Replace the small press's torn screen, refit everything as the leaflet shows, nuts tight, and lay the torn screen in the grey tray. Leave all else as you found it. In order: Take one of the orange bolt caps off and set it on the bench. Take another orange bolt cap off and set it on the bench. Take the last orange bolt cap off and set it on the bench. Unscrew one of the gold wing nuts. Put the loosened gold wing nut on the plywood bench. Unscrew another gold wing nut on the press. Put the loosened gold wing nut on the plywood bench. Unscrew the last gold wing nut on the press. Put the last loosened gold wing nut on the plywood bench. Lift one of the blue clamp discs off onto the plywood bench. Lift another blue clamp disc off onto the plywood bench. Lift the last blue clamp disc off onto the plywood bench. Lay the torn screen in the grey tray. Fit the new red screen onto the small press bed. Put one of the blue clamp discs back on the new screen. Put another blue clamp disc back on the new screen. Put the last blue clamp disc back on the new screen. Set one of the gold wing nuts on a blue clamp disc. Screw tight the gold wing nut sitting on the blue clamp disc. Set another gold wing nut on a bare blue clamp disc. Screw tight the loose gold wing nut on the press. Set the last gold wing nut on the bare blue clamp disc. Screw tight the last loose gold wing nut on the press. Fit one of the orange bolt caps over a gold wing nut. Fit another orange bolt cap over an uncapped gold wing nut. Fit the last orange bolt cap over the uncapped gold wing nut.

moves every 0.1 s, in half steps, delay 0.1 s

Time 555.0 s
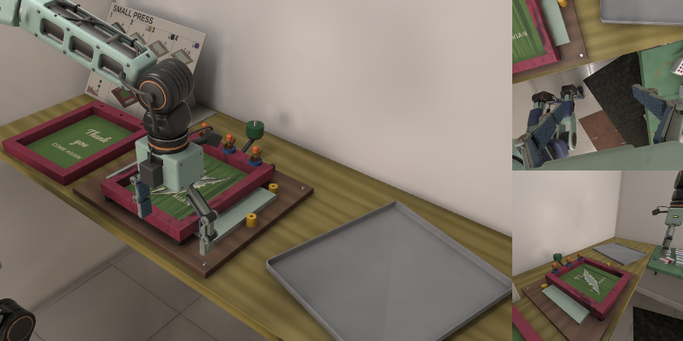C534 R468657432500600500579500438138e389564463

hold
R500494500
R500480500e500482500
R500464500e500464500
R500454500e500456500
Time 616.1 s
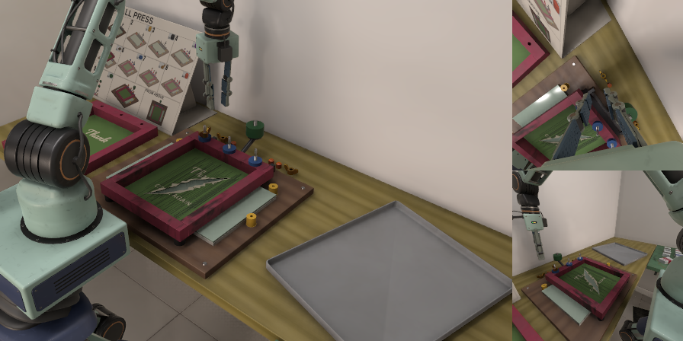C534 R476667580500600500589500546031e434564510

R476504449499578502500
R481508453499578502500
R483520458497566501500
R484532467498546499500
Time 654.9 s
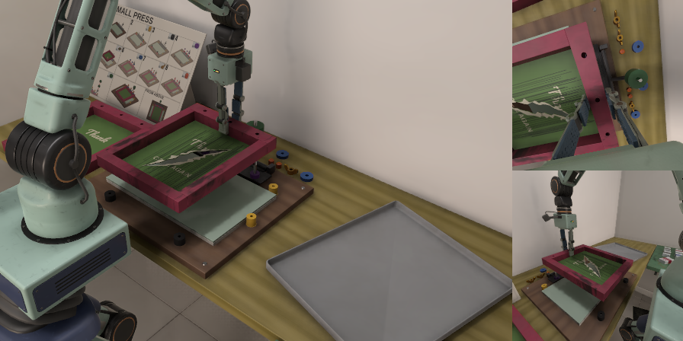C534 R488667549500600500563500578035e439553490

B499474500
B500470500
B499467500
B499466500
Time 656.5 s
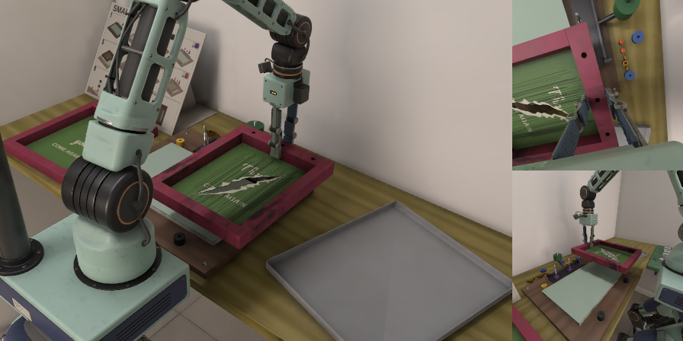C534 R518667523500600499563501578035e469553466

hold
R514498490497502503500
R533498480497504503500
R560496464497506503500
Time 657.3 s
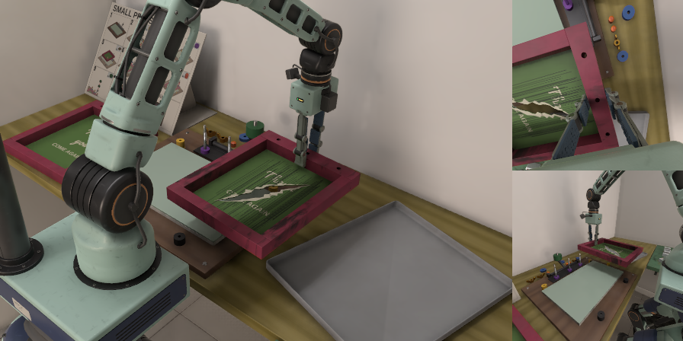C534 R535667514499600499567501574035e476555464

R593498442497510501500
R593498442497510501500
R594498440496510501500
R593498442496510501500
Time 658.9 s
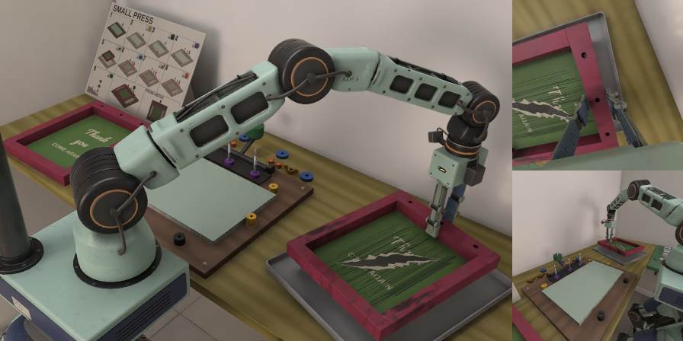C534 R602683474500600499583501556035e519590455

R497504501e499512502
Re500508500
R498496499499500504500e497508501
Re500508500
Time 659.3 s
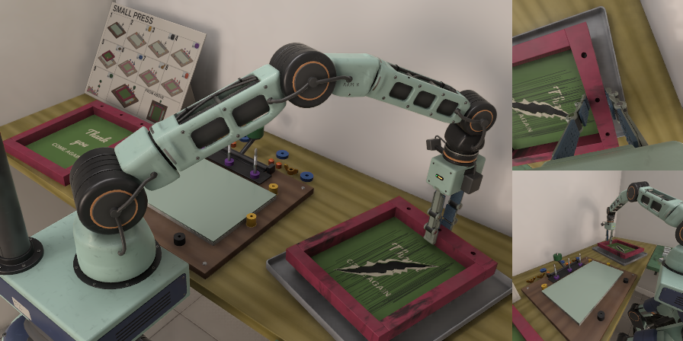C534 R601686474500600498583501556035e519591456

R498496499498500506500
hold
hold
hold
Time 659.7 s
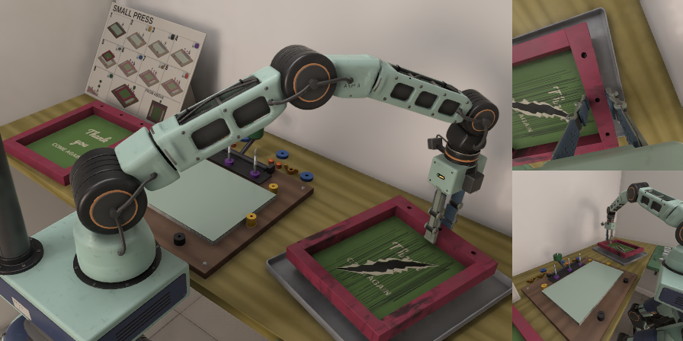C534 R602686474499600499583501556035e520592456

hold
R496498499
hold
R496496501
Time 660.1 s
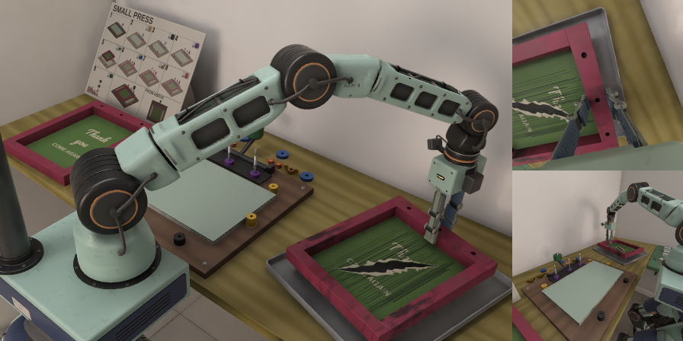C534 R601686474499600499583501556035e520591455

hold
hold
hold
R499510497
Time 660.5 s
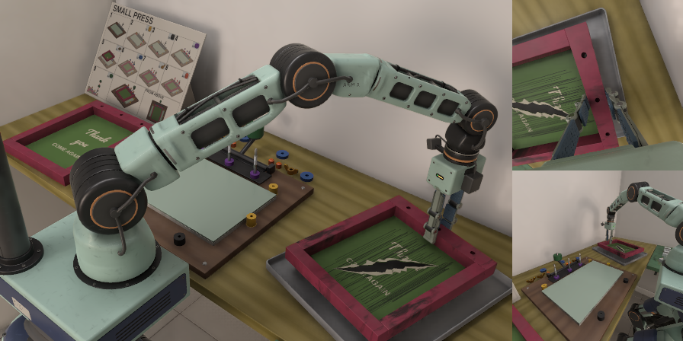C534 R601686474499600499583501556035e519591456

R498524499
R498534499
R496536499
R496532499
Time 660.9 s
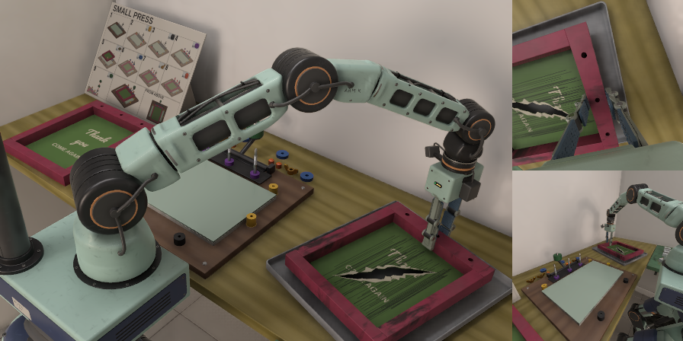C534 R601692474500600499583501556035e520593456

R498522499
R498510499
hold
hold
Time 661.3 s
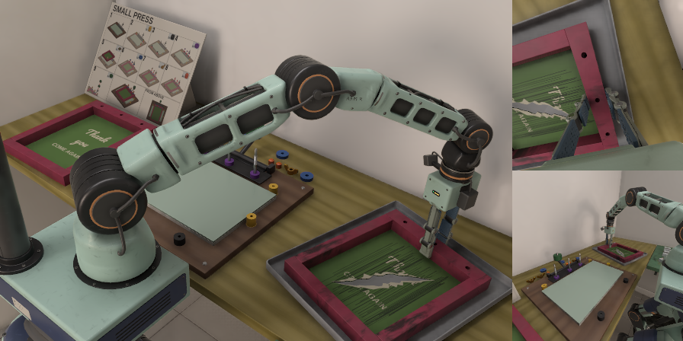C534 R601696474498600498583502556035e522597456

R498502499503500497515
hold
hold
hold
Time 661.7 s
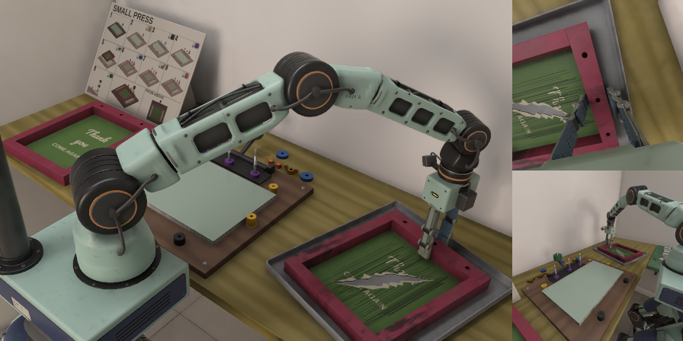C534 R601697474500600500583501556049e521595456

R500498500
R500484500500496500500
R500466500500490500500
R500438500500482500500
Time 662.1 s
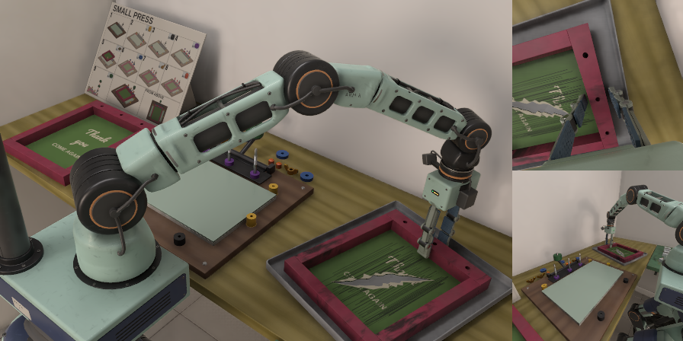C534 R601694474500600500582501558051e521594456

R500412500500474500500
R500400500500472500500e481466493
R500406500500472500500
R500430500500478500500
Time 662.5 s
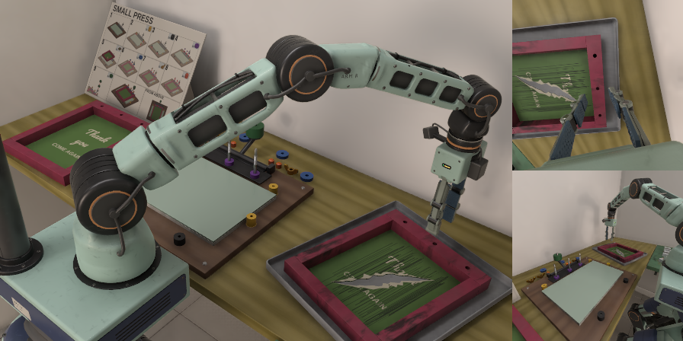C534 R601676474500600500569500572051e518587454

R501456498500488500500
R500480500500494500500
hold
R500500500
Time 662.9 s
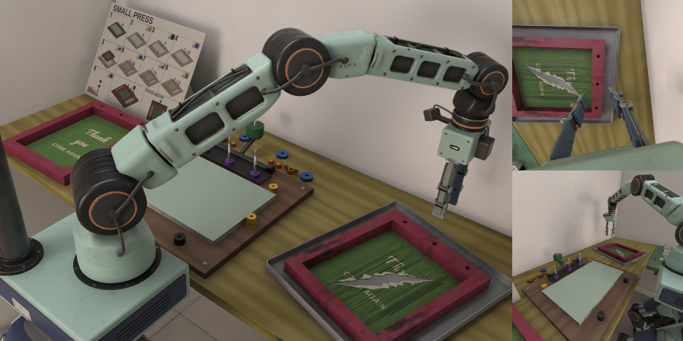C534 R601667474501600500563500578051e516584453

R500500500
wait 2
R502500501
hold
R502502501
hold
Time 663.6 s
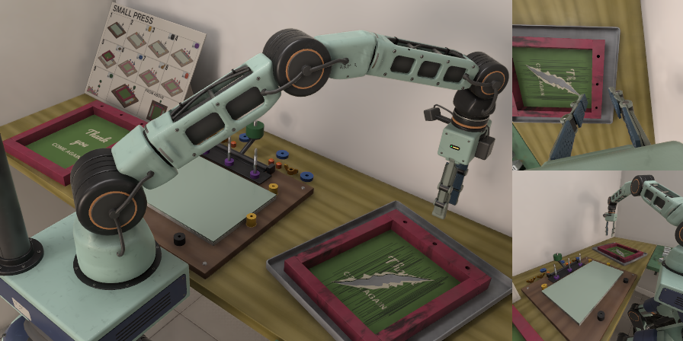C534 R601667474500600500563500578051e517584453

hold
hold
B500502500
B500506500
B500511500
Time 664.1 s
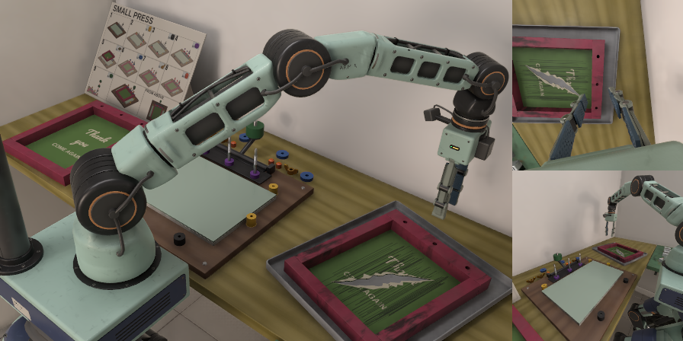C534 R601668474500600500563500578051e516585453

B500517500
B501523500
B501527500
B501531500
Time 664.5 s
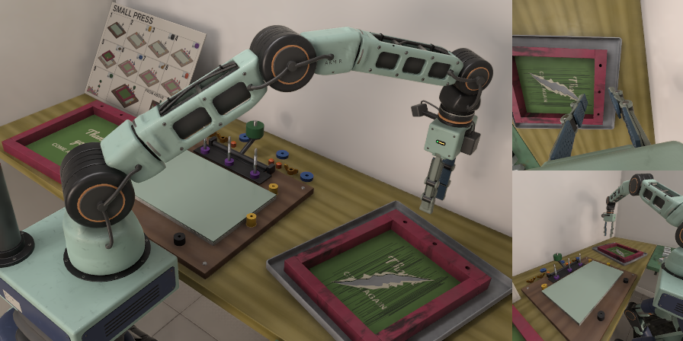C534 R595668479500600500563500578051e511585457

B500533500
B500535500
B500536501
B501535501
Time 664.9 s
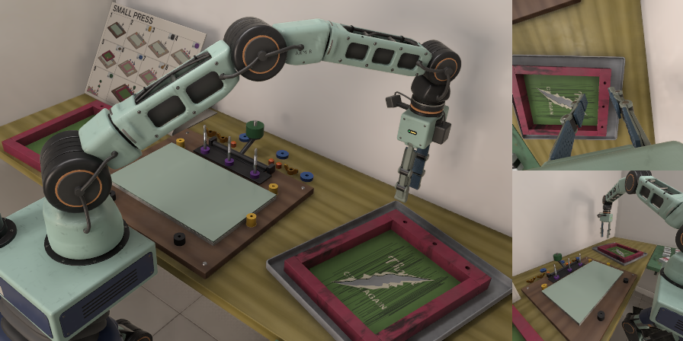C534 R583667489500600500563500578051e500585466

B501533500
B501530500
B500527500
B500523500
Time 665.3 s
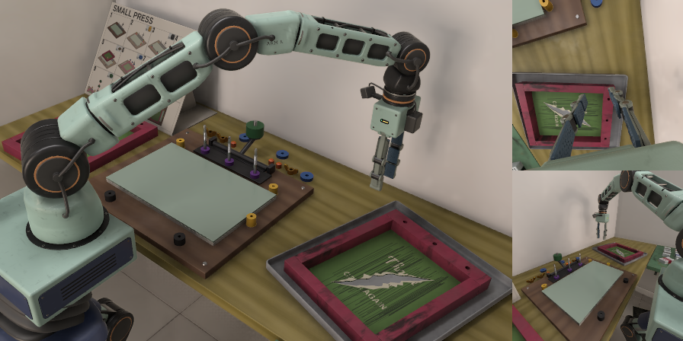C534 R572667498501600500563500578051e489585475

B500518500
B501512500
B501507500
hold
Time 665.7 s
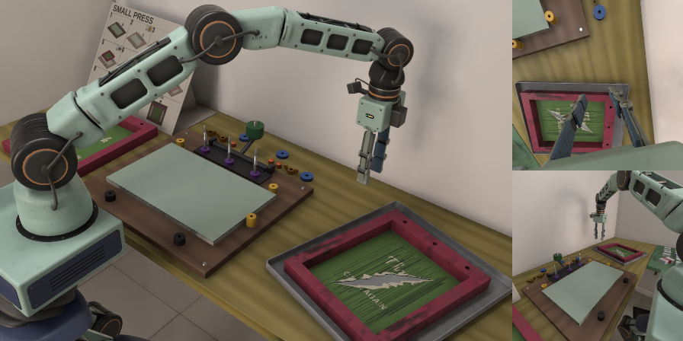C534 R567667502501600500563500578051e482585481

hold
hold
hold
hold
R486500510
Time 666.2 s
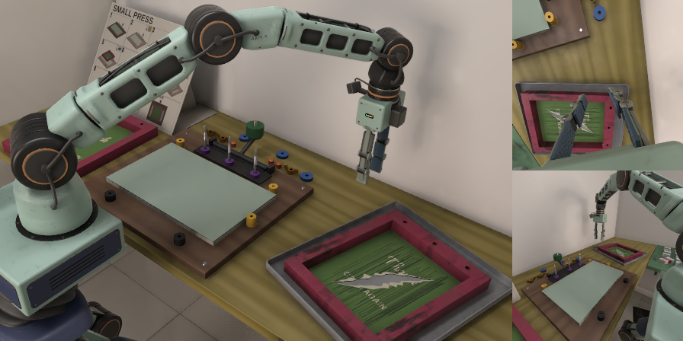C534 R567667502501600500563500578051e482585481

R467500522
R441498540
R422500553
R411500559
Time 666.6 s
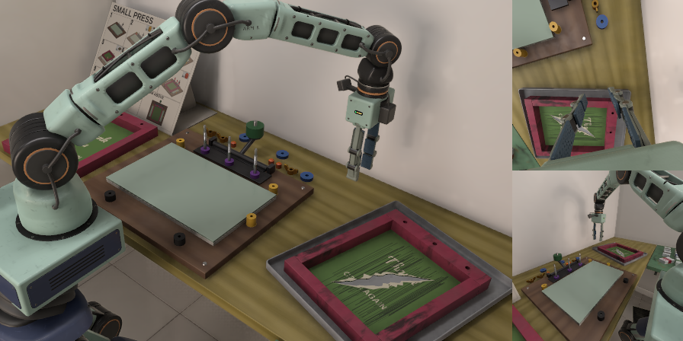C534 R560668507501600500563500578051e477578483

R408498562
R408498562
R408500562
R408500561499498502500
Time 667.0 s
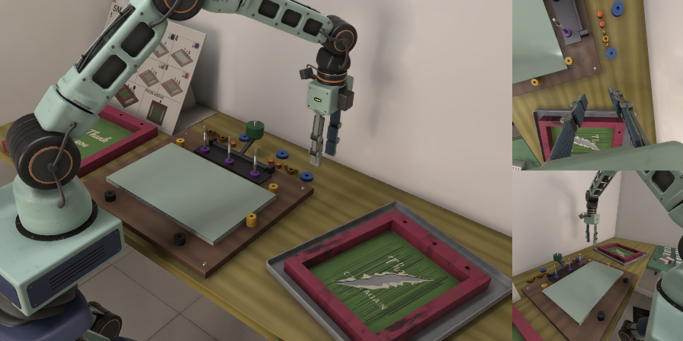C534 R540667520501600500563499578051e463566488

R408500562
R407500564e446476521
R409500563
R408500562
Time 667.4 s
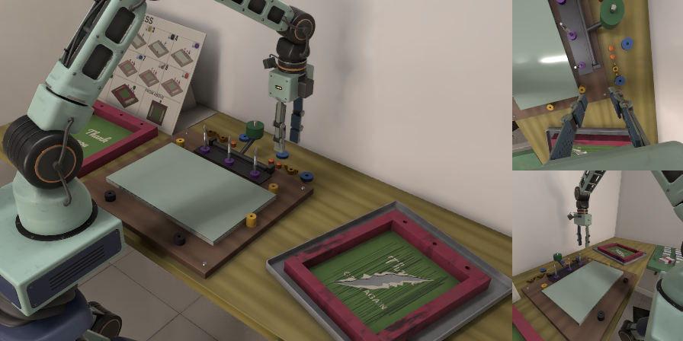C534 R519668534501600500562500579051e451560491

R408500562
R408500562
R408500562500498500500
R408500562
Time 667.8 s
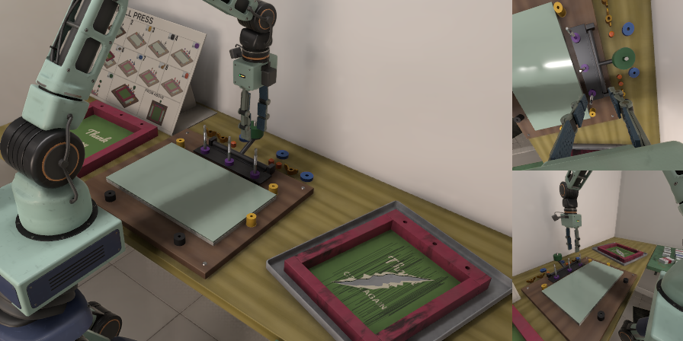C534 R499668547501600499562500578050e442556494

R406500562
R408500562
R408500562
R408500562
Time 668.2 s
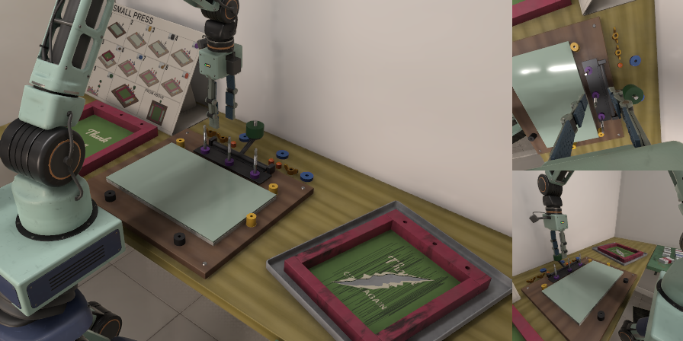C534 R478667560501600499561500579051e433555498

R408500562e463506527
R408500562e464508530
R408500562501498503500e466512528
R408500562e468514529
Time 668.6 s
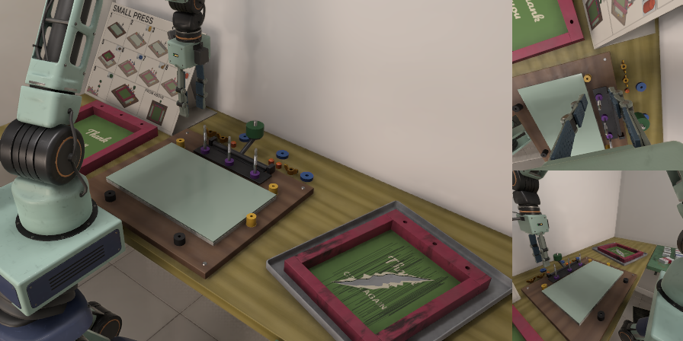C534 R458667574501600499561500579051e425556503

R408500562
R408500562
R408500562
R408500562
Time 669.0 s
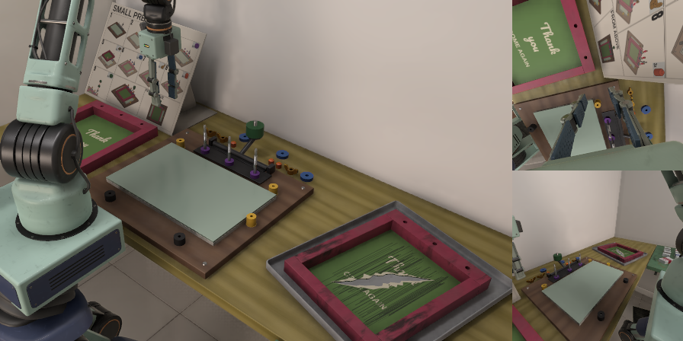C534 R438667587500600499561500579051e418560510

R406502562
R408504562
R411508559502498501500
R430520547
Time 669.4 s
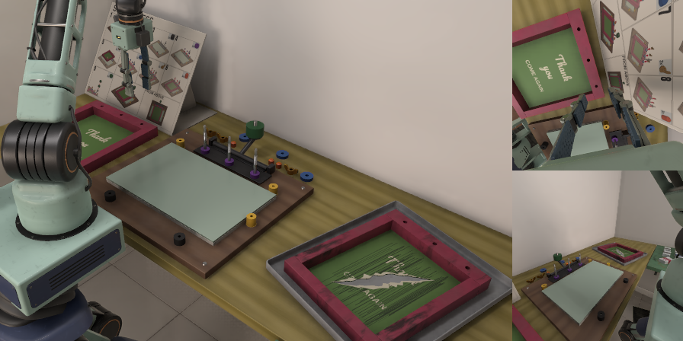C534 R417668601501600499561500579051e411567519

R449536535
R468562523
R480580514
R491572507
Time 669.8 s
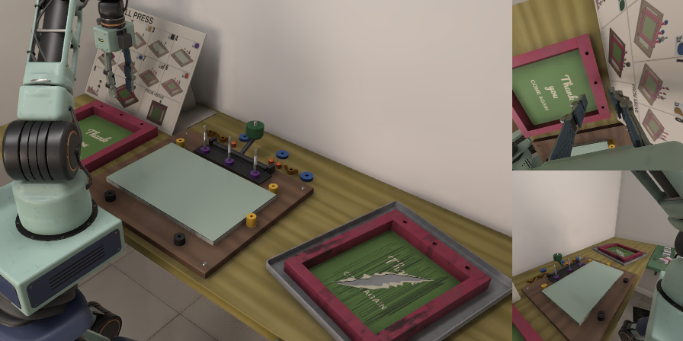C534 R405676609501600499560500580051e406576526

R499548504
R502522501
hold
hold
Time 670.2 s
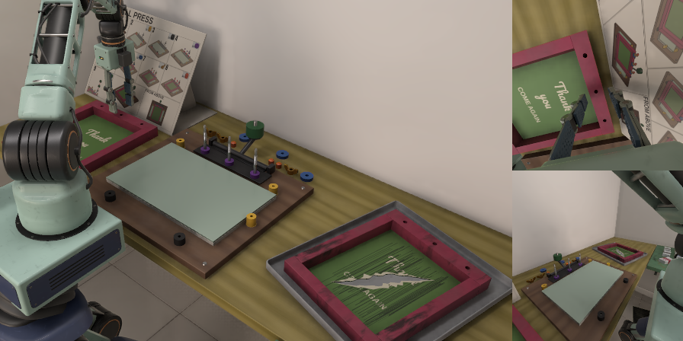C534 R404687609500600500560500580051e406581530

hold
hold
hold
hold
R495512496
